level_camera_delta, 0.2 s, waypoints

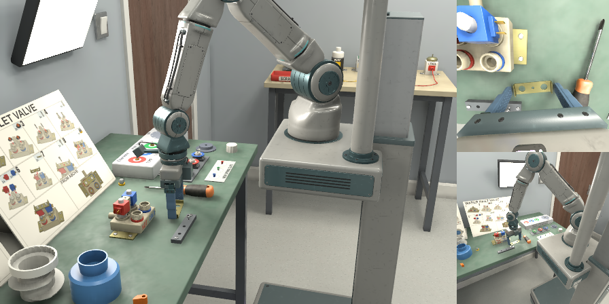R -137 584 1129, 1 100 0, 9 0 100, 89. Base. Camera 603, 0 36 93, 100 0 0

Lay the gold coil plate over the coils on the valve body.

R500501500500500500500
